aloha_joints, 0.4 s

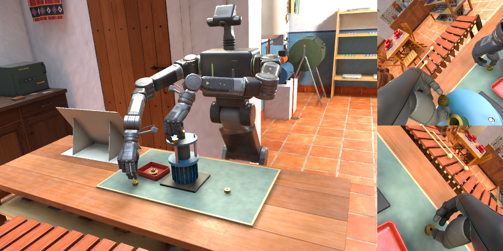R joints 77 25 -95 50 81 -37 10, 674 -181 903, 0 0 -100, 94 34 0, 11, tips 15 34 124, 24 60 125, 6 60 125, -10 40 66, -21 39 60. L joints 84 14 -77 71 56 -71 43, 614 2 1072, -1 0 -100, -97 26 1, 15, tips 16 -26 124, 15 -68 125, 7 -43 70, -9 -39 61, -21 -38 56. Torso joints 375. Base. Camera 1573 612 1519, -82 -47 -33, -47 88 -7
[1.468, 0.241, -1.351, 1.246, 0.981, -1.237, 0.759, 0.16, 0.016, -0.026, 0.124, 0.015, -0.068, 0.125, 0.007, -0.043, 0.070, -0.009, -0.039, 0.061, -0.021, -0.038, 0.056, 1.340, 0.429, -1.659, 0.872, 1.413, -0.649, 0.174, 0.11, 0.015, 0.034, 0.124, 0.024, 0.060, 0.125, 0.006, 0.060, 0.125, -0.010, 0.040, 0.066, -0.021, 0.039, 0.060, 0.375, 0.000, 0.000, 0.000]

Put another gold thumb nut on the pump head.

[1.517, -0.035, -1.421, 0.967, 0.789, -1.684, 1.571, 0.10, 0.015, -0.030, 0.124, 0.015, -0.064, 0.125, 0.006, -0.043, 0.074, -0.010, -0.040, 0.066, -0.021, -0.039, 0.060, 1.340, 0.429, -1.659, 0.873, 1.413, -0.649, 0.175, 0.12, 0.015, 0.034, 0.125, 0.024, 0.060, 0.125, 0.006, 0.059, 0.126, -0.010, 0.040, 0.066, -0.021, 0.039, 0.059, 0.375, 0.000, 0.000, 0.000]
